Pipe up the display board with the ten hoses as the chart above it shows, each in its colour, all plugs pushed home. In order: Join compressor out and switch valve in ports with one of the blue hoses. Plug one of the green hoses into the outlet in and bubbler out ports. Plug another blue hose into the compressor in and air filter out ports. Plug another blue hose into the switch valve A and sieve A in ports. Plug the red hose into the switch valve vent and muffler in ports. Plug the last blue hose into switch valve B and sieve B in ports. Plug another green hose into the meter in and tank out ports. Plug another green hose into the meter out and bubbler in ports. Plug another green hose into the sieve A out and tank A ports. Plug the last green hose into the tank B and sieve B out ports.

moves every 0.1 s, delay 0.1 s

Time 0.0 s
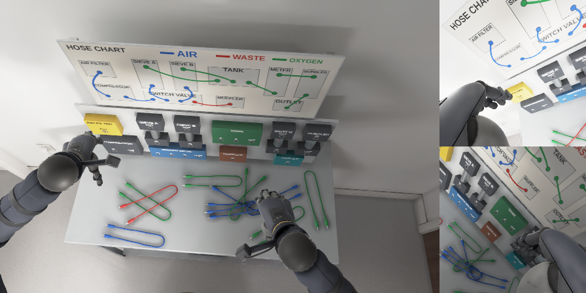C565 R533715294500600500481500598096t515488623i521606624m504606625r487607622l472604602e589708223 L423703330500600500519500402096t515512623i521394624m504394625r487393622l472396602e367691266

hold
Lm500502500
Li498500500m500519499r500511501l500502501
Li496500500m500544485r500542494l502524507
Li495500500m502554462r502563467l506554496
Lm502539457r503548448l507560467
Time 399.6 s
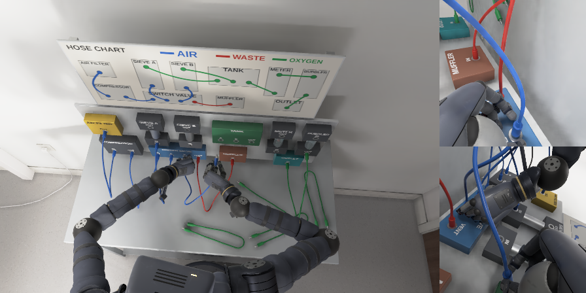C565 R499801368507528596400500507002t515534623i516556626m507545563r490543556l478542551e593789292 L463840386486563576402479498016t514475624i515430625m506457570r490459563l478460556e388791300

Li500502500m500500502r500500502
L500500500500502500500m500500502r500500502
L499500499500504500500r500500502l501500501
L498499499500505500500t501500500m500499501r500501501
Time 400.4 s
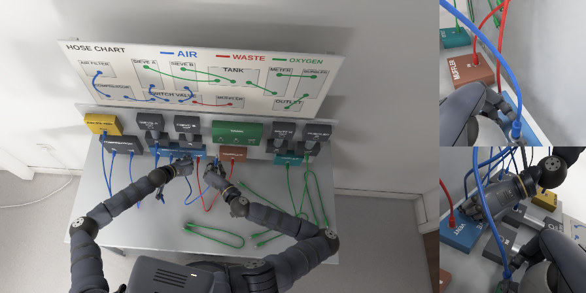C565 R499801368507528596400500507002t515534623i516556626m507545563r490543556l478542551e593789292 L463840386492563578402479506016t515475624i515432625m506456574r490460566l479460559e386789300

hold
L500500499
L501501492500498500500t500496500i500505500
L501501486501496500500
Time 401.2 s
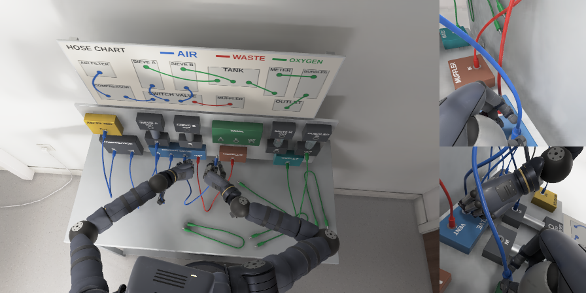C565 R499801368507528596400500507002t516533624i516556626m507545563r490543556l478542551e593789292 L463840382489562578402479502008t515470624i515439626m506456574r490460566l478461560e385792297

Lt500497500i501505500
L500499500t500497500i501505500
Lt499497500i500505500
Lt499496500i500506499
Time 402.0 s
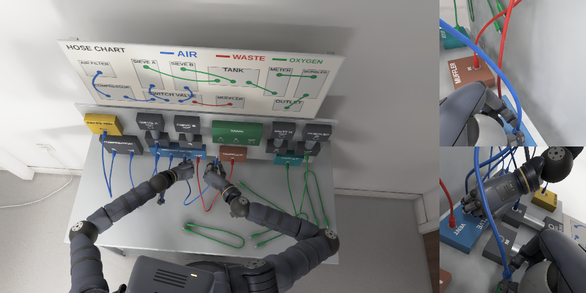C565 R499801368507528596400500507002t516533624i516556626m507545563r490543556l478542551e593789292 L464840382489562578402479503000t515464624i516446626m506456574r490460566l478461559e385792297

L497499506500503500500t504470486i507532483m500500497r500500497l501500497
L497499508m500500497r500500497l500500498
L498500509500501500500t503470486m500500497r500500497l500500498
L499500511m500500497r500500497l500500498
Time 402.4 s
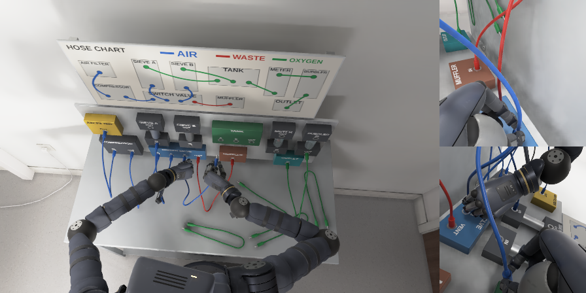C565 R499801368507527596400500507002t516533624i516556626m507545563r490543556l478542551e593789292 L463840382492563577402479506000t516464624i517448626m506456570r490460562l479460556e385790299

L499500516t503470486i506531483m500500497r500500497l501499498
L499500519502500501500
L498500517m500500497r500499497l500499498
L497499515502500500500
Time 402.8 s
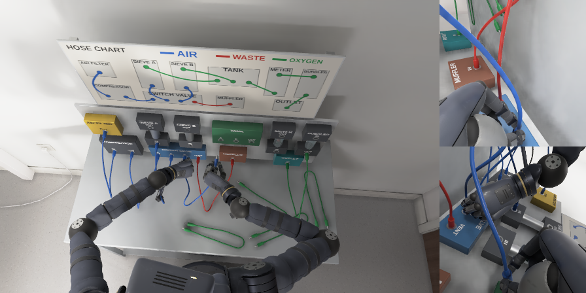C565 R499800367507527596400500507002t516533624i516556626m507545563r490543556l478542551e593789292 L464840384492563577403479507000t517464624i517448626m506456566r490460559l479459554e386789300

Lm500500497l500500498
L497499514501500500500
L497499507m500499498r499499499l500499499
L497499500500499500500
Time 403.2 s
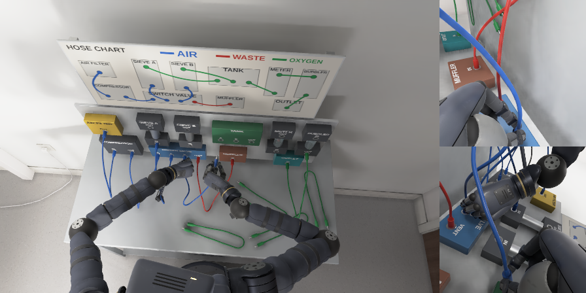C565 R499800367507527596400500507002t516533624i516556626m507545563r490543556l478542551e593789292 L464840384492563577403479507000t517463624i517448626m506456563r490459557l479459551e386789300

Rt502527489 L498499499
Li506532482r500498499
hold
hold
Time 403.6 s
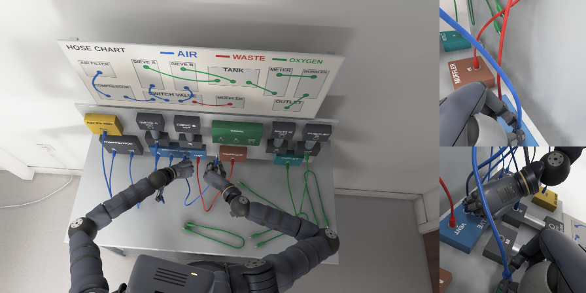C565 R499801368507528596400500507002t516533624i516555625m507545563r490543556l478542551e593789292 L463840383492563577402479507000t517463624i517448626m506455562r490458556l478458551e385789299

hold
hold
hold
hold
Li506531483m500500501
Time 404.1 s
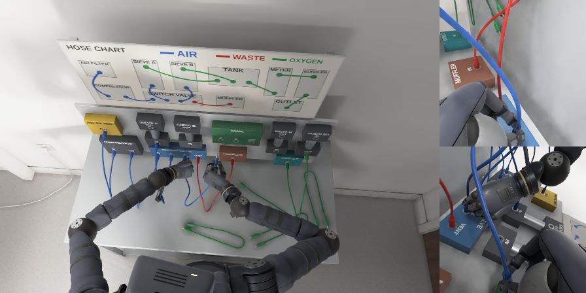C565 R499801368507528596400500507002t516533624i516555625m507545563r490543556l478542551e593789292 L463840383492563577402479507000t516463624i517448626m506455562r490457555l478458551e385789299

Lt501481492i504520490m500501503r500502502l500501501
Lt499499498i500499498m500501506r500501503l501502505
Lt499510500i499484500m500502508r500502506
Lt499512501i499485499m500500505l500501503
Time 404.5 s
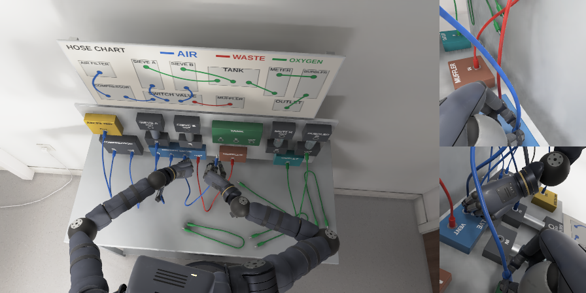C565 R499801368507528596400500507003t516533624i516555625m507545563r490543556l478542551e593789292 L463840384492563577402479507000t516464623i516445625m506456567r490458558l479460554e385789299

Lt499511502i498486500m500500502l500500502
Lt500504501i499496500m500500502r500500502l500500502
Lm500500502r500500502
Li500502500m500500502r500500502l500500502
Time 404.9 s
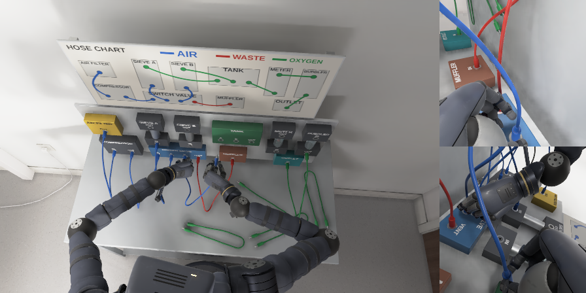C565 R499801368507528596400500507003t516533624i516555625m507545563r490543556l478542551e593789292 L463839384492563577402479506016t515475625i515430625m506457572r490459563l478460557e385789299

Lm500500502r500500502
Rt503529488 Lr500500502
hold
L500500500l501501501
L500500503
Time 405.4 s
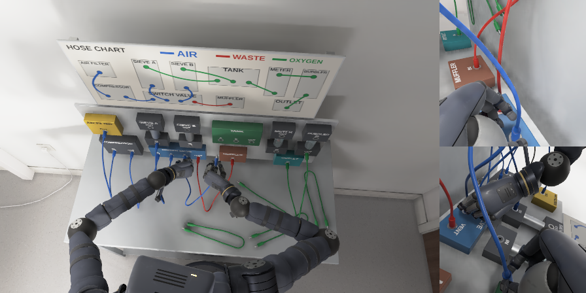C565 R499801368507528596400500507002t515533624i516555625m507545563r490543556l478542551e593789292 L463840384492563577402479506015t515475625i515431625m507457574r490459565l478460559e385789299

L500500506
L500500508
L500500507
L500499504
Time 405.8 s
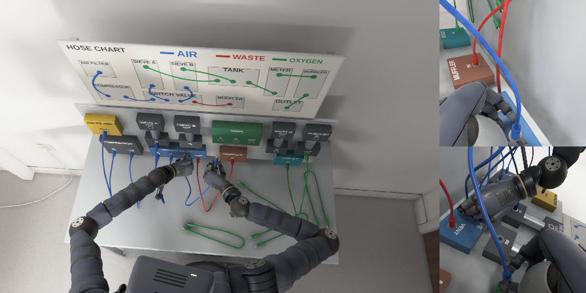C565 R499801368507528596400500507002t515533624i516555625m507545563r490543556l478542551e593789292 L463840386492563577402479506015t515475625i515431625m507457574r490459566l479461560e386788300

L500499501
hold
hold
hold
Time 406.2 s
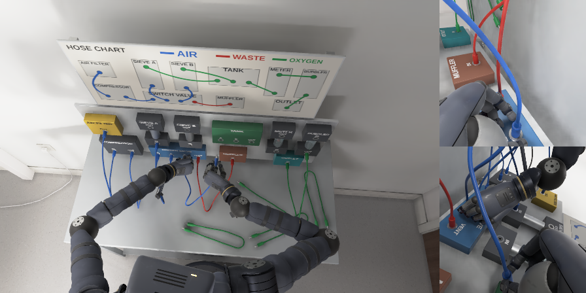C565 R499801368507528596400500507002t515533624i516555625m507545563r490543556l478542551e593789292 L463840387492563577402479506015t515475625i515431625m507457574r490459566l479461560e386788301

hold
hold
hold
hold
hold
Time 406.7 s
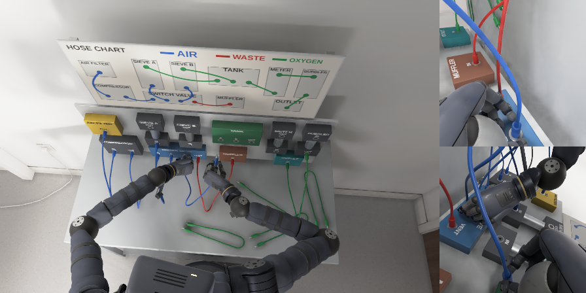C565 R499801368507528596400500507002t515533624i516555625m507545563r490543556l478542551e593789292 L463840387492563577402479506015t515475625i515431625m507457574r490459566l479461560e386788301

hold
hold
hold
hold
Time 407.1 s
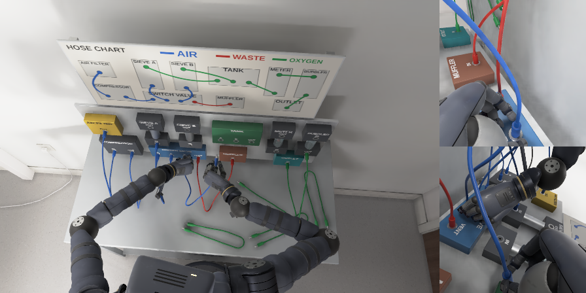C565 R499801368507528596400500507002t515533624i516555625m507545563r490543556l478542551e593789292 L463840387492563577402479506015t515475625i515431625m507457574r490459566l479461560e386788301

hold
hold
hold
hold
hold
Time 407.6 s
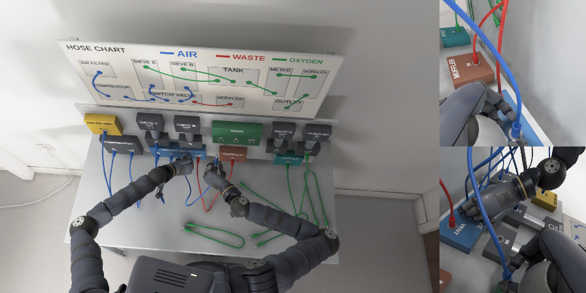C565 R499801368507528596400500507002t515533624i516555625m507545563r490543556l478542551e593789292 L463840387492563577402479506015t515475625i515431625m507457574r490459566l479461560e386788301

hold
hold
hold
hold
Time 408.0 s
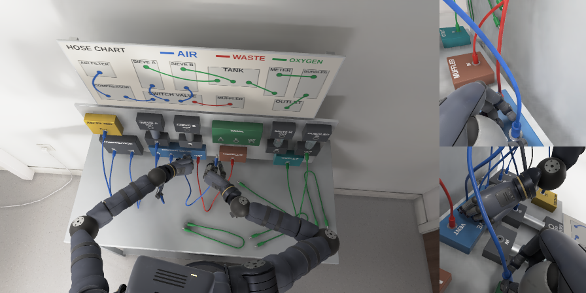C565 R499801368507528596400500507002t515533624i516555625m507545563r490543556l478542551e593789292 L463840387492563577402479506015t515475625i515431625m507457574r490459566l479461560e386788301

hold
Rt505529488i506470484
hold
hold
hold
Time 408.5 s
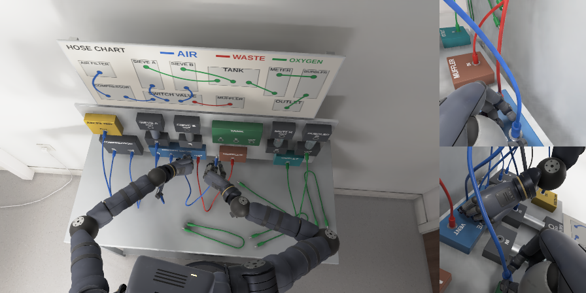C565 R499801368507528596400500507003t516533624i516555625m507545563r490543556l478542551e593789292 L463840387492563577402479506015t515475625i515431625m507457574r490459566l479461560e386788301

hold
hold
hold
Lt500502500i500498500
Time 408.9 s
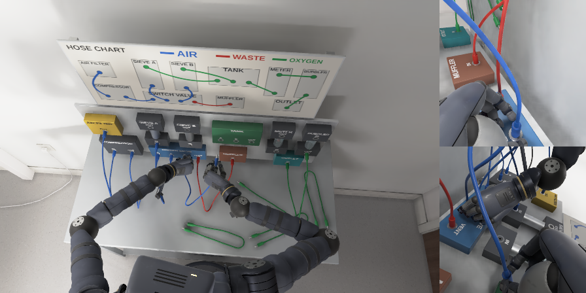C565 R499801368507528596400500507003t516533624i516555625m507545563r490543556l478542551e593789292 L463840387492563577402479506015t515475625i515431625m507457574r490459566l479461560e386788301

hold
hold
hold
hold
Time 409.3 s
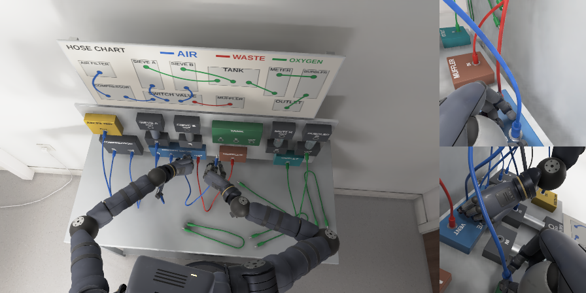C565 R499801368507528596400500507003t516533624i516555625m507545563r490543556l478542551e593789292 L463840387492563577402479506018t515477625i515430625m506457574r490459566l479461560e386788301

L501497499
L501494497
L501488494
L501482491
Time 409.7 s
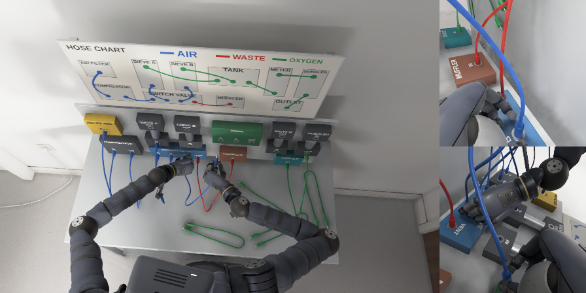C565 R499801368507528596400500507003t516533624i516555625m507545563r490543556l478542551e593789292 L463837386492563577402479506018t515477625i515430625m506457574r490459566l479461560e385787300

L499474486
L496469481
R496499501498500500500 L489465476498499499500
R491499501495500500500 L480462471496499498500
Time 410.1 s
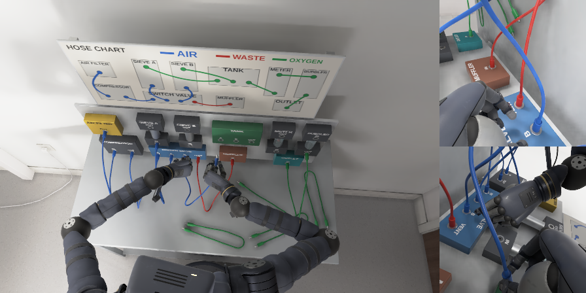C565 R498801368507529596400500507003t516533624i516555625m507545563r490543556l478542551e593790292 L461824378492563577402480506018t515477625i515429625m506457574r490459566l479461560e378784298

R482498503491500500500 L471462466494498497500
R474498504488500501500 L464463463492497497500
R466497505484500501500t502529488 L460463462491497497500e459472474
R461497506481499501500 L458464461490497496500
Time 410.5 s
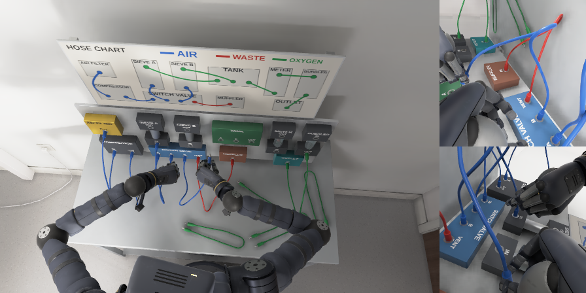C565 R488801370506545589400500507003t516533624i516555625m507545563r490543556l478542551e584792304 L447808362492571570401485505018t515477625i515429625m506457574r490459566l479461560e361774289

R462496506481499501500 L458464461490497496500
R467497505483499501500 L458464460490497496500
R476497504488500501500 L458463460490497496500
R484498502492500501500 L458463460490498496500
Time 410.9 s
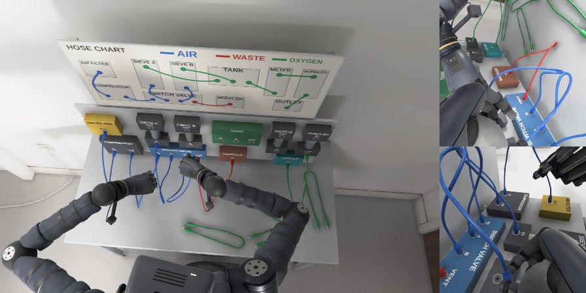C565 R474800372505565576400501506003t516533624i516555625m507545563r490543556l478542551e569791317 L429793344494580559400491502018t515477625i515430625m506457574r490459566l479461560e347763271

R492499500 L458463460490498496500
R498499500498500500500 L458464460490498496500
L462467464491498496500
L467471470492499496500
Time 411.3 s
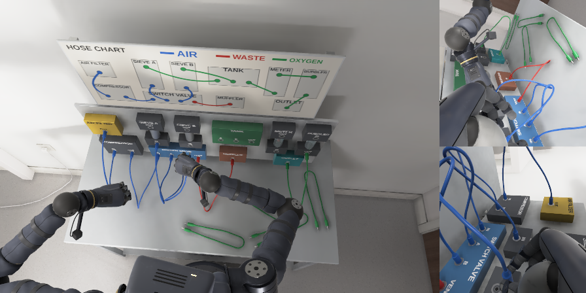C565 R471800372505568573400501506003t516533624i516555625m507545563r490543556l478542551e566791319 L412778327497587548400497500018t515477625i515429625m506457574r490459566l479461560e339753249

L475478478494499497500
L484485486496499498500
L492493493
L497497498
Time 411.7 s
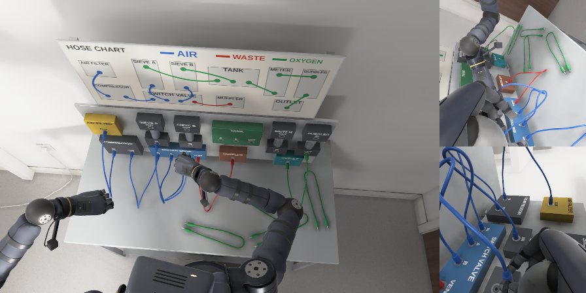C565 R472800372505568573400500506003t516533624i516555625m507545563r490543556l478542551e566791319 L405771319500590543400500499018t515477625i515430625m506457574r490459566l479461560e338750240

L499499500499500500500
hold
R500501500
R500504502
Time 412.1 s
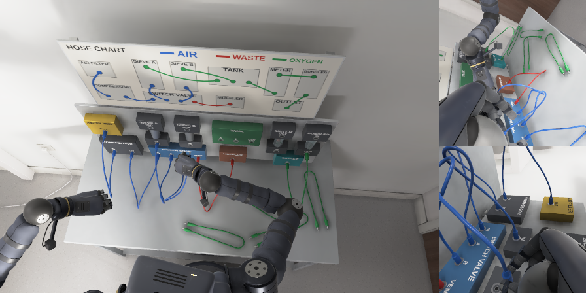C565 R472800372505568573400500506003t516533624i516555625m507545563r490543556l478542551e566791319 L404771319500590543400500499018t515477625i515429625m506457574r490459566l479461560e338750240

R500508506500499500500
R499513510500498500500
R498518513500498500500
R498517514
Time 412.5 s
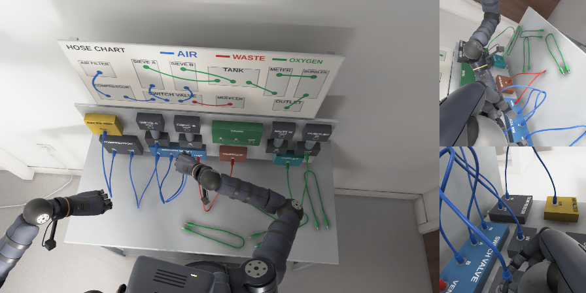C565 R471806376503568573400501504003t516533624i516555625m507545563r490543556l478542551e566792318 L404771319500590543400500499018t515477625i515429625m506457574r490459566l479461560e338750240

R499512514500499500500
R500507512 L500500500
R501503509
R501501506
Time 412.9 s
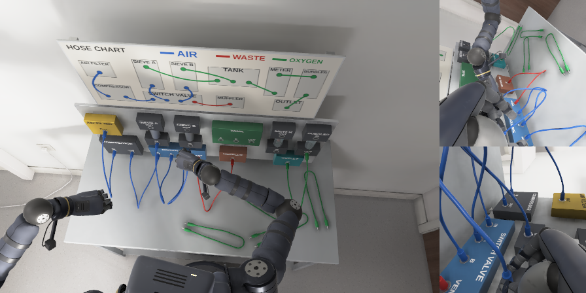C565 R471809381503568573400501503003t516533624i516555625m507545563r490543556l478542551e565792318 L404771319500590543400500499018t515477625i515429625m506457574r490459566l479461560e338750240

R501500504
R500500503
hold
hold
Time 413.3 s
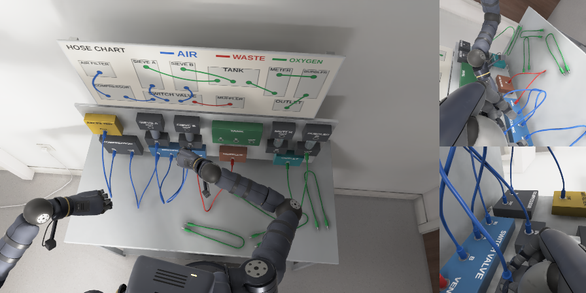C565 R471810382503568573400501503003t516533624i516555625m507545563r490543556l478542551e565792319 L404771319500590543400500499018t515477625i515429625m506457574r490459566l479461560e338750240

hold
hold
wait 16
R500499501
R500499502
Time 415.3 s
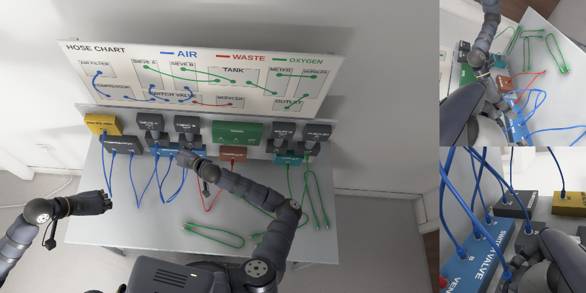C565 R471810382503568573400501503003t516533624i516555625m507545563r490543556l478542551e565792319 L404771319500590543400500499018t515477625i515429625m506457574r490459566l479461560e338750240

R500499503
R500500504
R500500504
hold
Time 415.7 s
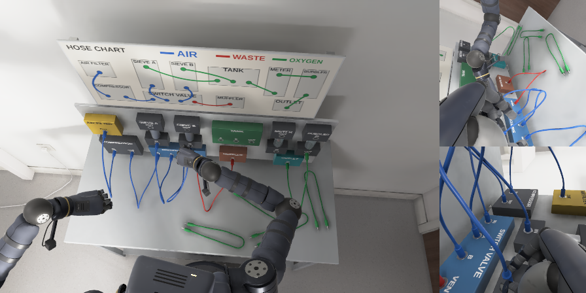C565 R471809384503568573400501503003t516533624i516555625m507545563r490543556l478542551e565791319 L404771319500590543400500499018t515477625i515429625m506457574r490459566l479461560e338750240

hold
hold
hold
R501501500
R501501500501499500500
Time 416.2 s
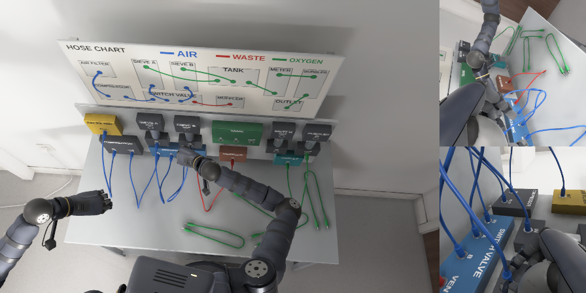C565 R471809384503568573400501503003t516533624i516555625m507545563r490543556l478542551e565791319 L404771319500590543400500499018t515477625i515429625m506457574r490459566l479461560e338750240

R502501504
R503501508501500500500
R503500510t502529487
R503500511
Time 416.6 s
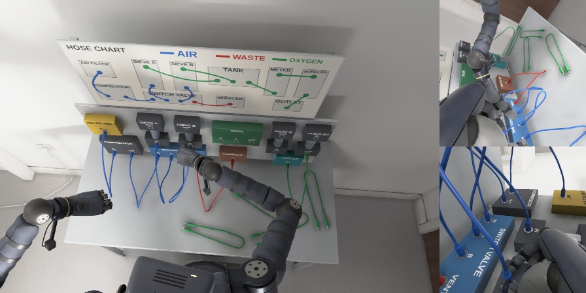C565 R471810385502567574400500502003t516533624i516555625m507545563r490543556l478542551e565791319 L404771319500590543400500499018t515477625i515429625m506457574r490459566l479461560e338750240

R504501512
R505502514501501499500
R506502515
R506502516
